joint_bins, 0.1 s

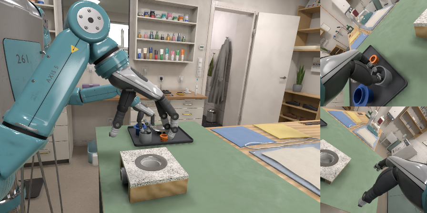R joints 21 16 -18 137 10 -115 26, 393 -187 257, 0 0 -100, 100 0 0, 96, tips 15 -12 123, 21 106 124, 4 106 125. L joints 6 20 0 99 17 -66 5, 464 327 65, 0 0 -100, -100 -4 0, 7, tips 15 -31 124, 16 -62 125, 6 -44 75. Torso joints 483. Base. Camera 350 -586 413, 18 95 -24, 98 -18 6

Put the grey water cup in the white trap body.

128 128 128 128 128 128 128 255 128 128 128 128 128 128 128 128 128 128 128 128 126 128 130 127 18 128 128 128 128 128 128 128 128 128 128 128 128 128
